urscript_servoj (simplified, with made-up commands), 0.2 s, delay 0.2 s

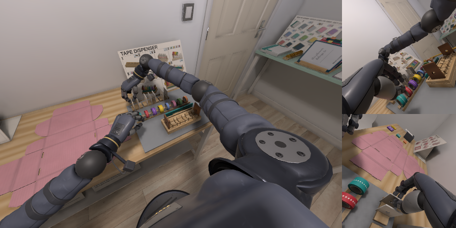R joints 71 29 -59 59 103 -77 -62, 643 -136 81, 1 12 -99, 11 99 12, 5, tips 15 37 125, 23 57 126, 6 57 126, -10 40 66, -21 39 59. L joints 45 30 -70 127 3 -38 50, 436 -105 119, 40 -59 -70, -41 57 -71, 5, tips 15 -36 125, 21 -57 125, 4 -57 126, -13 -58 122, -28 -59 109. Torso joints 605. Base. Head -34 49. Camera 115 -44 514, 55 -37 -75, -57 -83 0
right: servoj([1.2447, 0.5027, -1.0227, 1.0269, 1.7920, -1.3509, -1.0763])
right: rq_move(242)
right: set_thumb([0.015, 0.037, 0.125])
right: set_index([0.023, 0.057, 0.126])
right: set_middle([0.006, 0.057, 0.126])
right: set_ring([-0.010, 0.040, 0.066])
right: set_little([-0.021, 0.039, 0.059])
left: servoj([0.7837, 0.5278, -1.2217, 2.2182, 0.0595, -0.6641, 0.8709])
left: rq_move(241)
left: set_thumb([0.015, -0.036, 0.125])
left: set_index([0.021, -0.057, 0.125])
left: set_middle([0.004, -0.057, 0.126])
left: set_ring([-0.013, -0.058, 0.122])
left: set_little([-0.028, -0.059, 0.109])
set_torso([0.605])
set_base([0.000, 0.000, 0.0000])
set_head([-0.6005, 0.8483])

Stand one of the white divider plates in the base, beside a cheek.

right: servoj([1.2634, 0.5041, -1.0166, 1.0332, 1.7930, -1.3679, -1.0576])
right: rq_move(255)
right: set_thumb([0.016, 0.044, 0.123])
right: set_index([0.023, 0.050, 0.125])
right: set_middle([0.006, 0.052, 0.125])
right: set_little([-0.021, 0.040, 0.059])
left: servoj([0.7832, 0.5280, -1.2216, 2.2192, 0.0589, -0.6645, 0.8709])
left: rq_move(242)
left: set_thumb([0.015, -0.037, 0.125])
left: set_middle([0.004, -0.056, 0.125])
left: set_ring([-0.012, -0.058, 0.122])
set_head([-0.5989, 0.8483])
